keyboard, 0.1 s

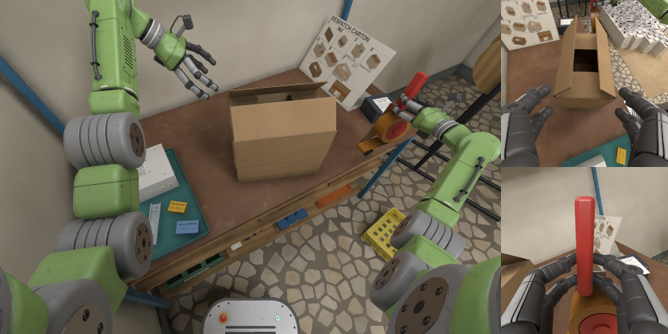R 505 504 609, -25 19 95, 95 26 19, 16, tips 18 -15 146, 18 17 146, -18 16 146, -18 -16 146. L -117 385 569, 67 74 9, 14 0 -99, 101, tips 18 59 146, 18 -58 147, -18 -58 147, -18 58 147. Base. Head 0 55. Camera 787, 0 82 57, 100 0 0

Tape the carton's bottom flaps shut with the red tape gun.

R> a1 r5 w6 i1 e2 j6 x15 L> d6 f6 w1 z2
